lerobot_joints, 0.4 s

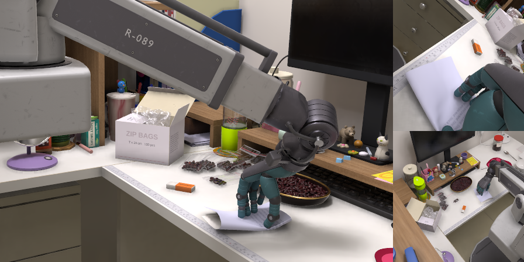R joints 26 65 60 30 -87 -127, 458 -108 765, -3 -2 -100, -7 100 -1, 50, tips 15 17 121, 21 81 123, 4 83 123, -13 81 120, -28 83 106. Torso joints 696. Camera -220 -872 1189, 55 80 -25, 83 -56 4
{"j1.pos": 26.1, "j2.pos": 64.8, "j3.pos": 59.9, "j4.pos": 29.9, "j5.pos": -86.9, "j6.pos": -126.9, "grip.pos": 54, "thumb_x.pos": 14.9, "thumb_y.pos": 17.4, "thumb_z.pos": 120.9, "index_x.pos": 21.5, "index_y.pos": 81.4, "index_z.pos": 123.1, "middle_x.pos": 4.2, "middle_y.pos": 83.4, "middle_z.pos": 122.7, "ring_x.pos": -12.6, "ring_y.pos": 81.5, "ring_z.pos": 119.5, "little_x.pos": -28.0, "little_y.pos": 83.0, "little_z.pos": 106.1, "t1.pos": 696.2}

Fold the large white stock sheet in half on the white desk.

{"j1.pos": 26.9, "j2.pos": 66.9, "j3.pos": 52.7, "j4.pos": 29.4, "j5.pos": -89.1, "j6.pos": -126.5, "grip.pos": 47, "thumb_x.pos": 15.9, "thumb_y.pos": 24.0, "thumb_z.pos": 120.4, "index_x.pos": 20.5, "index_y.pos": 75.4, "index_z.pos": 123.2, "middle_x.pos": 4.1, "middle_y.pos": 81.2, "middle_z.pos": 122.9, "ring_x.pos": -12.6, "ring_y.pos": 79.0, "ring_z.pos": 119.5, "little_x.pos": -28.0, "little_y.pos": 80.9, "little_z.pos": 106.7, "t1.pos": 696.1}
